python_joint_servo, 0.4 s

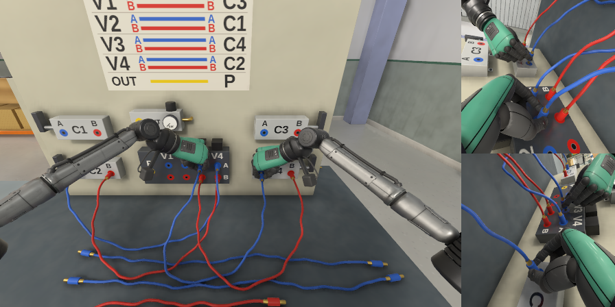R joints 72 30 -54 70 81 -60 -71, 670 -102 140, 52 -2 -85, 4 100 0, 1, tips 16 36 124, 16 58 126, 7 45 63, -10 43 55, -22 42 51. L joints 80 34 -64 73 91 -55 -75, 671 100 170, 59 -2 -81, 4 100 0, 2, tips 16 -34 124, 16 -58 126, 7 -45 63, -11 -43 55, -22 -42 50. Torso joints 269. Base. Head 0 22. Camera 137 0 502, 89 0 -46, 0 -100 0
right.servo_j([1.258, 0.519, -0.944, 1.228, 1.415, -1.052, -1.233])
right.gripper.move(0.001)
right.move_thumb(0.016, 0.036, 0.124)
right.move_index(0.016, 0.058, 0.126)
right.move_middle(0.007, 0.045, 0.063)
right.move_ring(-0.010, 0.043, 0.055)
right.move_little(-0.022, 0.042, 0.051)
left.servo_j([1.391, 0.597, -1.122, 1.266, 1.595, -0.957, -1.316])
left.gripper.move(0.002)
left.move_thumb(0.016, -0.034, 0.124)
left.move_index(0.016, -0.058, 0.126)
left.move_middle(0.007, -0.045, 0.063)
left.move_ring(-0.011, -0.043, 0.055)
left.move_little(-0.022, -0.042, 0.050)
torso.move(0.269)
base.move(0.000, 0.000, 0.000)
head.move(0.002, 0.383)

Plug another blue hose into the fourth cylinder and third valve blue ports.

right.servo_j([1.238, 0.553, -0.942, 1.298, 1.401, -1.050, -1.193])
right.gripper.move(0.000)
right.move_thumb(0.019, 0.068, 0.108)
right.move_index(0.023, 0.023, 0.107)
left.servo_j([1.391, 0.595, -1.122, 1.260, 1.595, -0.957, -1.319])
left.gripper.move(0.000)
left.move_thumb(0.020, -0.070, 0.106)
left.move_index(0.023, -0.022, 0.106)
left.move_ring(-0.010, -0.043, 0.056)
left.move_little(-0.022, -0.043, 0.051)
